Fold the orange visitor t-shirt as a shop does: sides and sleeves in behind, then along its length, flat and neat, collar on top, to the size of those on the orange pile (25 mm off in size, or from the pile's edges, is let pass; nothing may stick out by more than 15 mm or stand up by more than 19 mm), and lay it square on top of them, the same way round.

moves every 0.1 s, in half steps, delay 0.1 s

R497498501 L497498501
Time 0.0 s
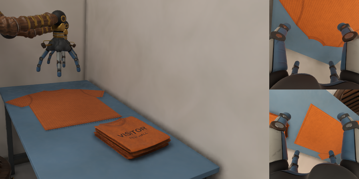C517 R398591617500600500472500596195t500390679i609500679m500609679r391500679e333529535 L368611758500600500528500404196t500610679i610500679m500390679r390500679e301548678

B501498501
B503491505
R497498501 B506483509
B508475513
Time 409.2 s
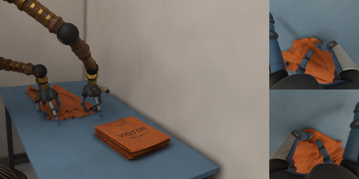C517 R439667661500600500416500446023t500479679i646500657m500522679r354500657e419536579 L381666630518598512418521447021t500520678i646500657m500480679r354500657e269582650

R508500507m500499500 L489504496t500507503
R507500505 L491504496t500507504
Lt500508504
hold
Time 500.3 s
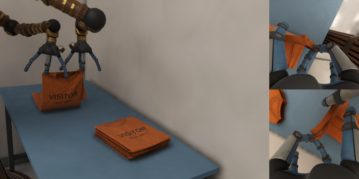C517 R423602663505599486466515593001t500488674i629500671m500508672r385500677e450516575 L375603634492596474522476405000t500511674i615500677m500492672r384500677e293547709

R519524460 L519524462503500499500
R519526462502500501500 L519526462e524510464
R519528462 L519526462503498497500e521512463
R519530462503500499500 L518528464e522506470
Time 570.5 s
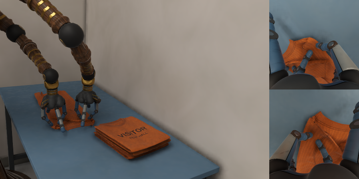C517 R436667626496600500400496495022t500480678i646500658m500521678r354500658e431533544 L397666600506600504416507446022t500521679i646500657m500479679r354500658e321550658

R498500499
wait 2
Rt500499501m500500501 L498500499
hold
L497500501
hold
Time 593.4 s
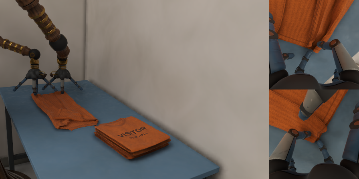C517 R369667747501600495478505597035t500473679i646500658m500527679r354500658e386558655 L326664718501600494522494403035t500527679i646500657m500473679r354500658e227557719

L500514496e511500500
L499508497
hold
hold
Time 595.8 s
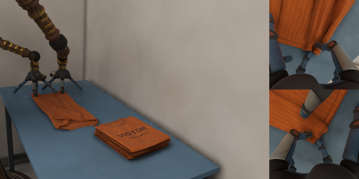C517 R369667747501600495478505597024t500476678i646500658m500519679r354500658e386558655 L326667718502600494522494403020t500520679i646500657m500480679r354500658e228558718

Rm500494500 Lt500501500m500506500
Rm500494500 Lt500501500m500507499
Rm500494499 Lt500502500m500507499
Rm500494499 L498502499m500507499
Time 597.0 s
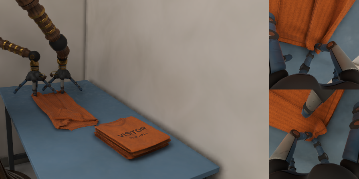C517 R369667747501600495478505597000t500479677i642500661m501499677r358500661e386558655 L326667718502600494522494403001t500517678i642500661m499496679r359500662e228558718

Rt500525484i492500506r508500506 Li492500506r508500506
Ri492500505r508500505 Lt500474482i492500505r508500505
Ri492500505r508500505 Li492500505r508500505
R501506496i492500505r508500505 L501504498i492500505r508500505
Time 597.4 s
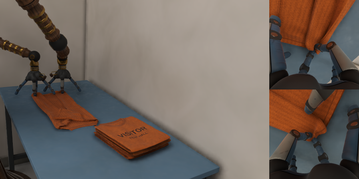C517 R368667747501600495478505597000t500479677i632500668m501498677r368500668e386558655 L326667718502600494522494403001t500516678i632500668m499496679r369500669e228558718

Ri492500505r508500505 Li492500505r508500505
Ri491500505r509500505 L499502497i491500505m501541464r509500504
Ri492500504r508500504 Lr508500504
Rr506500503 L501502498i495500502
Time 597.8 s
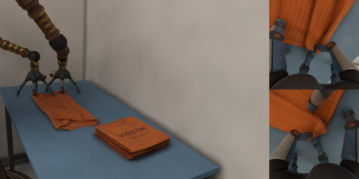C517 R369667747501600495478505597000t500479677i622500674m501498677r378500674e386558655 L326667718502600494522494403001t500516677i622500674m499496679r379500674e228558718

R500504496i496500502r504500502 Li496500501
Li497500501
Lr501500500
hold
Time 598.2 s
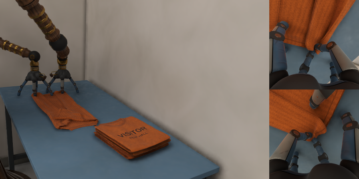C517 R368667747501600495478505597000t500479677i616500677m501498677r384500677e386558655 L326667718501600494522494403001t500516677i615500677m499496679r385500677e228558718

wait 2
R501494496 L500492496502500501500
R501484496502500501500 L501482496504500501500
R502476494504500501500 L501476496504500501500
R502472494 L501474496
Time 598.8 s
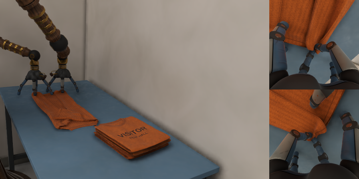C517 R369665747501600496478504598000t500479677i615500677m501498677r384500677e387559654 L326665718501600496522495403000t500516677i615500677m499496679r385500677e228557718

R502472494 L500474494502500501500
R502470494 L503472493502500501500
R504470491 L503472493
R507470488 L506470489e507490511
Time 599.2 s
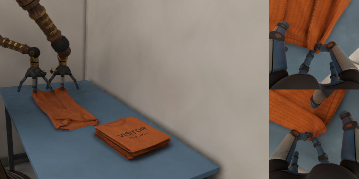C517 R369659746501600497478503598000t500479677i615500677m501498677r384500677e390560650 L326659717501600497522497403000t500516677i615500677m499496679r385500677e227556719

R508470486 L508470486e508490512
R508468484 L509468482
R512468481 L511468483
R512470481 L511468483
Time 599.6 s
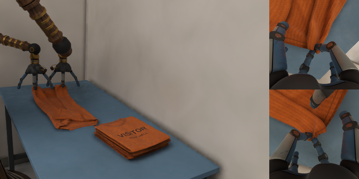C517 R371652743501600497478503598000t500479677i615500677m501498677r384500677e394561646 L328652714501600497522497403000t500516677i615500677m499496679r385500677e227555721

R506480485 L507480488
hold
hold
L498500499
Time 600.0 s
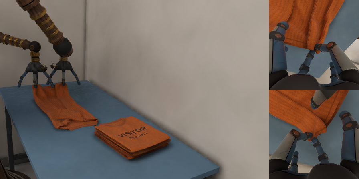C517 R372649741501600497478503598000t500479677i615500677m501498677r384500677e396562642 L329648712500600497522497403000t500516677i615500677m499496679r385500677e228554721

hold
hold
hold
hold
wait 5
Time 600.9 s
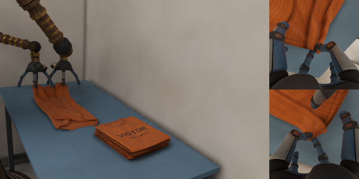C517 R372649741501600497478504598000t500479677i615500677m501498677r384500677e396562643 L329648712500600497522497403000t500516677i615500677m499496679r385500677e228554721

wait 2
R506484489 L506484489498500499500
R512468479498498499500e521494491 L512468479497500501500
R516462474496498499500 L514462473497500501500
R518462470496500500500 L515464472496500500500e520494510
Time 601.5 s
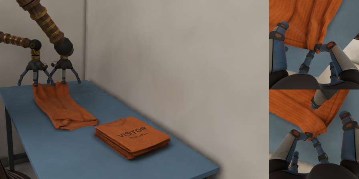C517 R375643738501600496477505597000t500479677i615500677m500498677r384500677e399561640 L332643709500600495522495403000t500516677i615500677m499496679r385500677e229554722

R516464470496502500500 L517464472495500502500
R518464470494500498500 L517464472495500502500
R518464470494500498500 L518466470496502500500
R518462470496500500500 L518464470496502500500
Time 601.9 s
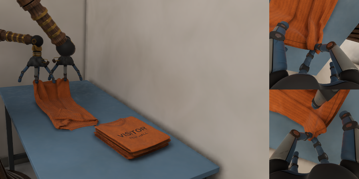C517 R379635731502600493478508597000t500479677i615500677m501498677r384500677e403562635 L336635703499600492522492403000t500516677i615500677m499496679r385500677e233554723

R518462468496500500500 L517464466
R521462467494500498500 L519462467496500500500
R522462465494500498500 L522462465495500502500e532494506
R522460464494500498500 L522462465495500502500e536492507
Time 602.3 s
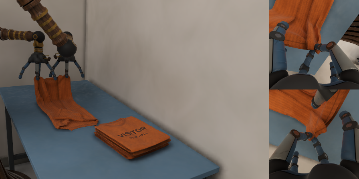C517 R383628725502600490478510597000t500479677i615500677m501498677r384500677e405563631 L340628697499599489522489403000t500516677i615500677m499496679r385500677e237554723

R523458462494500500500 L522460464495500502500
R523458462494500500500e537478488 L523458462495500502500
R524458460494500498500e559460490 L524460460496500500500
R526458459494500498500e566450491 L524462460496500500500
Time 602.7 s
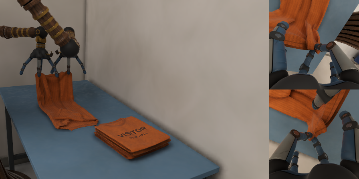C517 R389618716504599487478513597000t500479677i615500677m501498677r384500677e414559624 L346618687497599485522486403000t500516677i615500677m499496679r385500677e247553723

R526460459494500500500e566444489 L525462458495500502500
R526460459e567440487 L525462458
R526464459496500500500e566438484 L525468458497502501500
R527468457e564434484 L524470460497502501500
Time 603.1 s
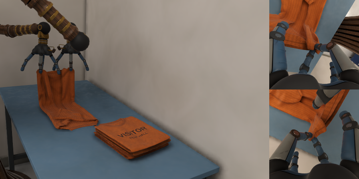C517 R395610708504599485478516596000t500479677i615500677m501497677r384500677e425550621 L351611679496598482522484404000t500516677i615500677m499496679r385500677e254552723

R527470457e563430481 L523472457497500501500
R525472456e560426478 L523474457
R525472458e555422478 L525474458
R525474456e550424476 L525476456499500502500
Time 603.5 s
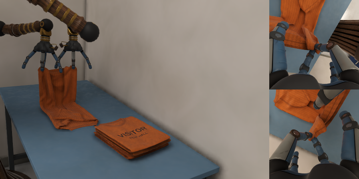C517 R401604698505599484478516596000t500479677i615500677m501497677r384500677e439535615 L357605670495598481522483404000t500516677i615500677m499496679r385500677e264551721

R525476456e536448467 L525480456
R527480457e522472459 L525482456
R527486457 L523486457
R525490456 L523492457
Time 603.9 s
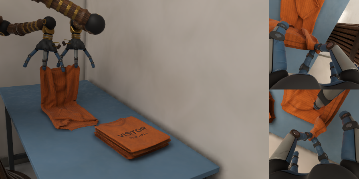C517 R408600687504599484478516596000t500479677i615500677m501497677r384500677e448523603 L364600659493598481522483404000t500516677i615500677m499496679r385500677e277550717

R525498458 L523500457
R525506458 L525506458
R525512458 L524512460e537496482
R526518459500500500500 L522518459501500498500
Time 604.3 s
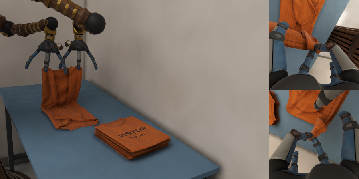C517 R414601679504599484478517596000t500479677i615500677m501497677r384500677e449522595 L370601651493598481522483404000t500516677i615500677m499496679r385500677e283550714

R525522458 L523522457503500499500
R523526457502500501500 L523526457
R525528458 L522528459501500496500
R525530458502500501500 L522530459503500497500
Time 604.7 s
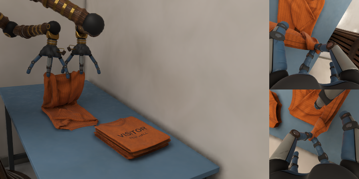C517 R420607669503599485478515596000t500479677i615500677m501497677r384500677e449522583 L376607642493598482522484404000t500516677i615500677m499496679r385500677e291550708

R521530461e496498456 L519530460e531498473
R523530462503500499500e495496457 L521530463501500496500e528496476
R523530462503500499500 L520530465501500496500
R521530463 L519530462503500497500
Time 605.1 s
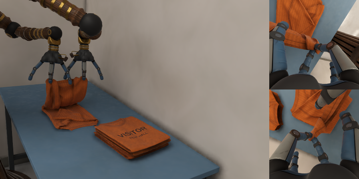C517 R426614661503599486478514596000t500479677i615500677m501497677r384500677e447522572 L381614633494599484522486403000t500516677i615500677m499496679r385500677e297550702

R520530465502500501500 L519530462
R518532464504500501500 L520530465503500497500
R520532465 L519532467
R520534465503500499500 L517534466501500496500
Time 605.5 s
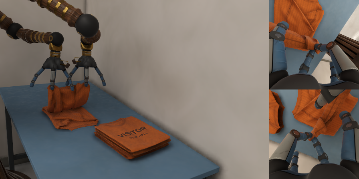C517 R431622653502599488477512597000t500479677i615500677m501497677r384500677e445523563 L386622625494599487522488403000t500516677i615500677m499496679r385500677e303551695

R519536467503500499500 L517536468503500497500e527498469
R517538466504502500500 L518538468503498497500e527496468
R518538468 L518538468503498497500e524498464
R516536470502500501500 L514536469503500497500e520498465
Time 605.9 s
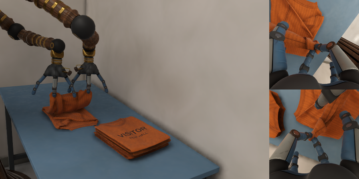C517 R436630645502600490478510597000t500479677i615500677m501497677r384500677e441525555 L391630618495599489522490403000t500516677i615500677m500496679r385500677e309550687

R509522482 L507520481
L500504494
hold
R496496500501500498500
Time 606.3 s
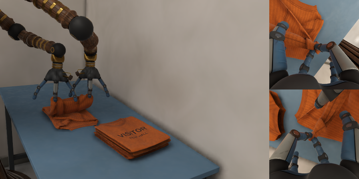C517 R438635642501600491478509597000t500479677i615500677m501497677r384500677e440525552 L393634615496599490522492403000t500516677i615500677m500496679r385500677e312550682

L496498500501500498500
hold
R499498497
hold
